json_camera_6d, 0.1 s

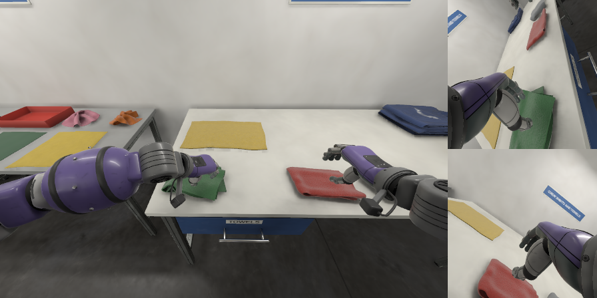R 311 55 433, 0 34 94, 0 -94 34, 46, tips 15 17 124, 21 78 125, 4 77 125, -13 77 122. L -69 102 507, -15 52 84, -83 39 -40, 45, tips 15 -17 124, 21 -77 126, 4 -77 126, -13 -77 122. Base. Head 0 40. Camera 1286, 0 -76 -65
{"right": {"position": [0.311, 0.055, 0.433], "rotation": [-1.000, -0.003, 0.005, 0.004, -0.941, 0.339], "gripper": 0.046, "thumb": [0.015, 0.017, 0.124], "index": [0.021, 0.078, 0.125], "middle": [0.004, 0.077, 0.125], "ring": [-0.013, 0.077, 0.122]}, "left": {"position": [-0.069, 0.102, 0.507], "rotation": [0.536, 0.756, -0.375, -0.830, 0.391, -0.397], "gripper": 0.045, "thumb": [0.015, -0.017, 0.124], "index": [0.021, -0.077, 0.126], "middle": [0.004, -0.077, 0.126], "ring": [-0.013, -0.077, 0.122]}, "base": [0.000, 0.000, 0.000], "head": [0.001, 0.701]}

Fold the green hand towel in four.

{"right": {"position": [0.311, 0.055, 0.433], "rotation": [-1.000, -0.003, 0.003, 0.004, -0.941, 0.338], "gripper": 0.046, "thumb": [0.015, 0.016, 0.124], "index": [0.021, 0.077, 0.125], "middle": [0.004, 0.077, 0.125], "ring": [-0.013, 0.077, 0.122]}, "left": {"position": [-0.049, 0.112, 0.509], "rotation": [0.553, 0.765, -0.329, -0.807, 0.394, -0.440], "gripper": 0.045, "thumb": [0.015, -0.017, 0.124], "index": [0.021, -0.076, 0.126], "middle": [0.004, -0.077, 0.126], "ring": [-0.013, -0.077, 0.121]}, "base": [0.000, 0.000, 0.000], "head": [0.001, 0.701]}
